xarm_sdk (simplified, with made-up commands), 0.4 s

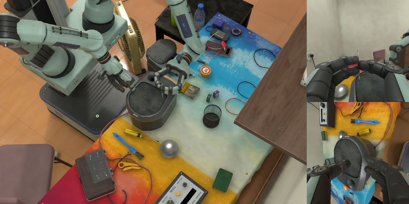R 469 -107 878, 55 2 -84, -84 -3 -55, 40, tips 0 -32 177, 15 31 178, -15 30 178. L 626 -52 928, 4 -100 6, -100 -4 0, 0, tips 0 11 158, 15 -7 160, -15 -7 160. Camera 1104 -688 2341, -30 35 -89, 82 58 -4
right.set_servo_cartesian([469.4, -107.1, 878.4, -146.9, -0.3, -87.9])
right.set_gripper_position(221)
right.move_thumb(0.0, -31.7, 176.5)
right.move_index(15.2, 30.7, 177.9)
right.move_middle(-15.2, 30.3, 178.0)
left.set_servo_cartesian([626.1, -52.5, 927.7, -2.8, -86.6, 94.9])
left.set_gripper_position(0)
left.move_thumb(0.0, 10.9, 158.5)
left.move_index(15.2, -6.8, 159.7)
left.move_middle(-15.2, -6.8, 159.9)

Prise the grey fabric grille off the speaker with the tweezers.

right.set_servo_cartesian([469.7, -107.2, 878.1, -146.9, -0.3, -87.9])
right.set_gripper_position(224)
right.move_thumb(0.0, -32.4, 177.1)
right.move_index(15.2, 30.9, 177.7)
right.move_middle(-15.2, 31.0, 178.8)
left.set_servo_cartesian([621.7, -34.7, 922.1, -3.0, -86.5, 94.9])
left.move_thumb(0.0, -12.2, 141.1)
left.move_index(15.2, 14.1, 143.0)
left.move_middle(-15.2, 12.1, 147.6)
